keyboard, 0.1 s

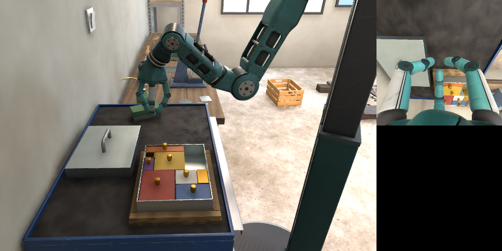R -113 412 831, -4 99 -9, 88 -1 -47, 25, tips 0 -21 153, 18 11 152, -18 10 152. Base. Camera 1485, 0 49 87, 100 0 0

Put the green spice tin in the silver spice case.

> a9 w28 i1 e8 l1
